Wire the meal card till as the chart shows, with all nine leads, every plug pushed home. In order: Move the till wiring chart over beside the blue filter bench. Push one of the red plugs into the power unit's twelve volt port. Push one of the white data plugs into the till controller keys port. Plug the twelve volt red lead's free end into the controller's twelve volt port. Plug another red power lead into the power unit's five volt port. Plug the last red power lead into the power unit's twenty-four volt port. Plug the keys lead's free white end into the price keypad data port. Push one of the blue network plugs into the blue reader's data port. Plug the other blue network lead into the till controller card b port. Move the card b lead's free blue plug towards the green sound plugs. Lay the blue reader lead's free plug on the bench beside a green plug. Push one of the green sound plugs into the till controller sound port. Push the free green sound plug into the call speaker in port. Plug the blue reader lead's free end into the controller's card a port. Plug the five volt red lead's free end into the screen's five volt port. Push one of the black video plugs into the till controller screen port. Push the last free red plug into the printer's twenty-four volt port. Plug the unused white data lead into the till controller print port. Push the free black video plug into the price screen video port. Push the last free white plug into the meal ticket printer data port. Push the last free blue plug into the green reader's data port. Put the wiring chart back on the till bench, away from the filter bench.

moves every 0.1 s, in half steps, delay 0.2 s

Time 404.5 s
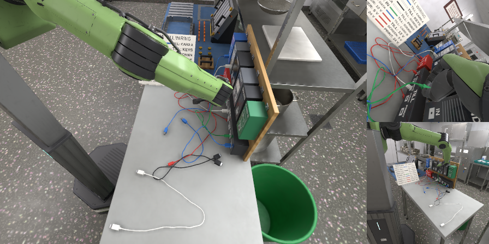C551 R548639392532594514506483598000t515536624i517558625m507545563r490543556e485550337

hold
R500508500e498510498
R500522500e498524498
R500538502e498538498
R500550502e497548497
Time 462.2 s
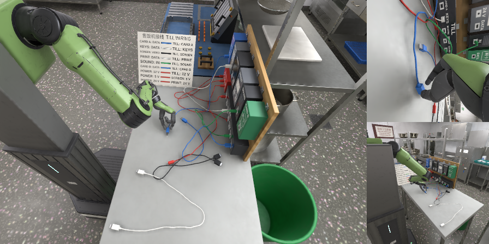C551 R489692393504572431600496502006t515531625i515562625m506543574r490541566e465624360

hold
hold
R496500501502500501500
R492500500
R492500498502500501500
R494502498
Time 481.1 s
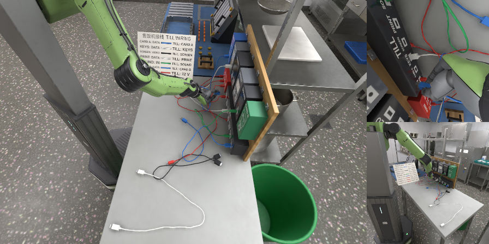C551 R551664430579506561497600494001t516536624i516559625m507545563r490543555e468589369

Rt504518493i500478490
Rt505512496i500485494
hold
Ri502486495
Rt502514496
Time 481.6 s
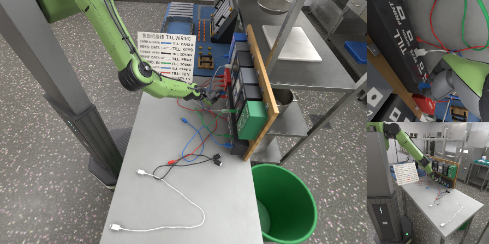C551 R556666431579500562502600498002t517535624i516559625m507546562r490543555e469595375

hold
hold
hold
hold
R510504499501502498500
R523508500501504496500
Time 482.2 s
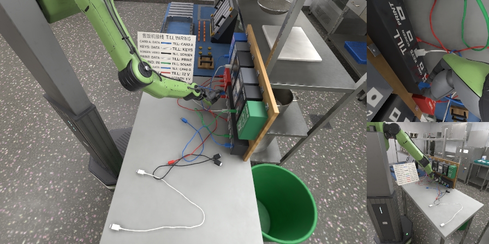C551 R556666431579500562502600498002t518535624i516559625m507546562r490543555e469595375

R527510501500504494500
R523510500
R513510501499502496500
R506508500499502498500t500514495m500499501
R502508499
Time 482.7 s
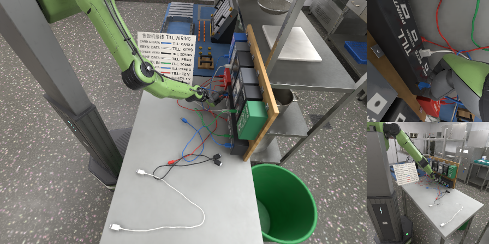C551 R562668431580496560506600498002t517535624i516559625m507546562r490543555e470599381

R500508500
R498510501
R498508501
R500504500500500500500
R500504500
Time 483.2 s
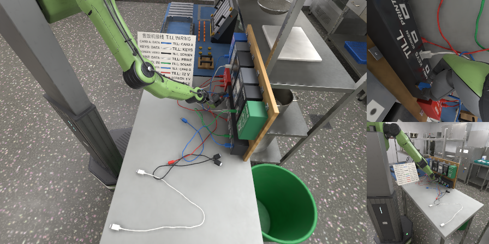C551 R562670431581496559507600498001t515536624i516559625m507545563r490543555e469600384

R494500500t504514496
R486496502499498504500t505515495i503484494
R477496500499498504500t502514495i503485495
R473498501501496504500
R482498501
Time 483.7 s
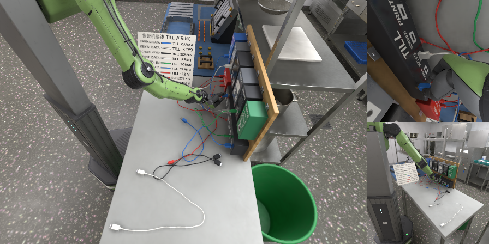C551 R560670431580497560506600498001t516536624i516559625m507545563r490543555e468600381

hold
R498498501500500500500
R500500500
R500496500
R494478500501500504500
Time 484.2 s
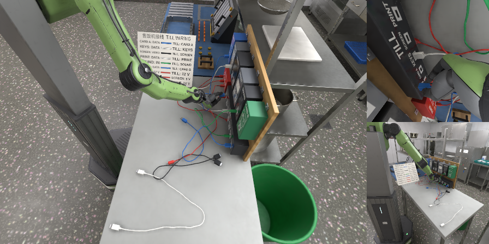C551 R557670431579498561504600498001t514536624i517560626m507545563r490543555e468599380

R487458499500498508500
R485446498501498510500
R483444498499498513500
R485448500499498511500
R488456501499498511500
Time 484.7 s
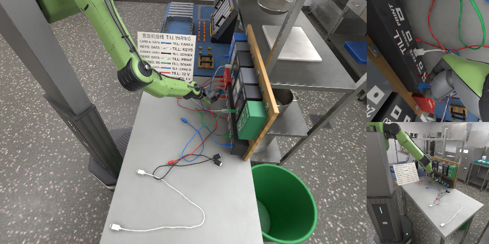C551 R555661431579503561498600499001t514536624i517560626m507545563r490543555e471587369

R492474502
hold
R500500500500500500500
hold
hold
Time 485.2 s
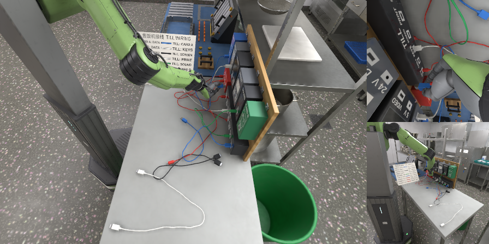C551 R552654431578508562491600498001t514536624i517560626m507545563r490543555e476578365

R500508500e500510500
R500522500e500524500
R501536502e498538501
R502546501e497550503
R502556501e491560505
R501552502e493556504
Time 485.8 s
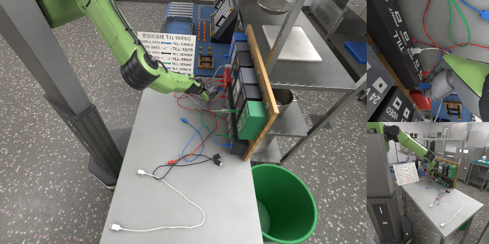C551 R552662431578508562492600498001t514536624i517560626m507545563r490543555e475586365

R499546502e498548501
R501544502e498546501
R500546500e498546501
R502544499e500544500
R502540501e504538499
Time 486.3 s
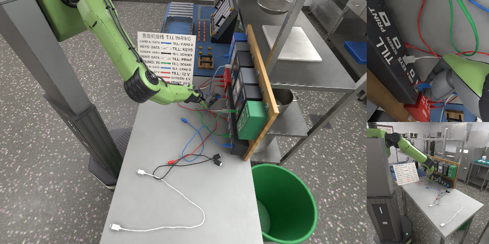C551 R552675431578507562492600498001t514536624i517560626m507545563r490543555e474600366

R501530502e509526495
hold
hold
hold
R498502499
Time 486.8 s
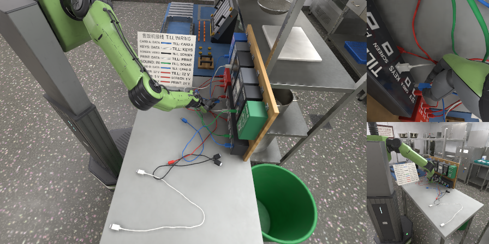C551 R553681431578508562491600498001t514536624i517560626m507545563r490543555e476606365

hold
hold
R509488502501504502500
R517482502502506501500
R515500500506502498500
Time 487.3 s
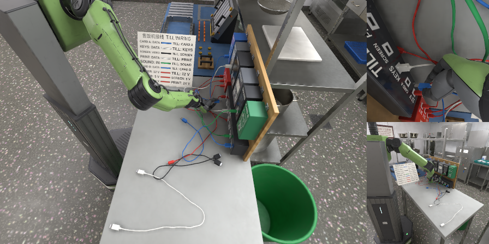C551 R553681431579508561491600498001t514536624i517560626m507545563r490543555e477605365

R508524500509498495500
R504522501
R500508500501498498500
hold
hold
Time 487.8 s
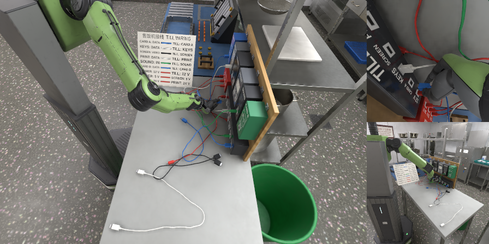C551 R556683431579504561493600503001t514536624i517560626m507545563r490543555e475610367

hold
R507510502503504497500
R514520505507504496500
R514520505505504495500
R513514503503502495500
R511508501501502496500
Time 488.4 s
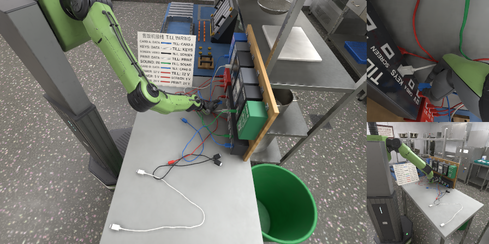C551 R557685431580500560496600506001t514536624i517560626m507545563r490543555e472615371

R509504502
R508502500
R508500500501500498500
R508500500
R508502500499502498500
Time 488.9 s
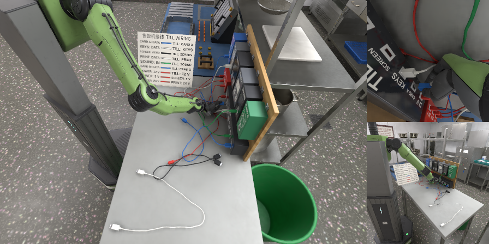C551 R560687431581497559499600506001t514536624i517560626m507545563r490543555e472618373

hold
Rt503517494i502481493
Rt504520493i503478491
Rt504523491i503475489
R502498501t505526489i502472487
